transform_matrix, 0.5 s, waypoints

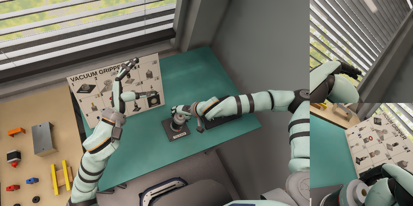R 433 -121 149, -2 0 -100, 77 63 -2, 48, tips 11 9 104, 19 69 106, 4 70 106. L 448 44 539, 15 -98 12, -93 -18 -31, 81, tips 13 10 103, 18 -89 104, 3 -89 105. Base. Camera 182 134 953, 40 -19 -90, -35 -93 4
right matrix: -0.634 0.773 -0.023 0.433 0.774 0.634 0.004 -0.121 0.017 -0.016 -1.000 0.149; gripper: 0.048; thumb: 0.011 0.009 0.104; index: 0.019 0.069 0.106; middle: 0.004 0.070 0.106
left matrix: -0.330 -0.932 0.154 0.448 0.062 -0.184 -0.981 0.044 0.942 -0.314 0.119 0.539; gripper: 0.081; thumb: 0.013 0.010 0.103; index: 0.018 -0.089 0.104; middle: 0.003 -0.089 0.105
base: 0.000 0.000 0.000

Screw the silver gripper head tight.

right matrix: -0.090 0.996 -0.007 0.435 0.996 0.090 0.006 -0.121 0.007 -0.007 -1.000 0.150; gripper: 0.033; thumb: 0.018 0.037 0.099; index: 0.017 0.050 0.102; middle: 0.004 0.057 0.103
left matrix: -0.330 -0.931 0.154 0.447 0.063 -0.185 -0.981 0.045 0.942 -0.314 0.120 0.540
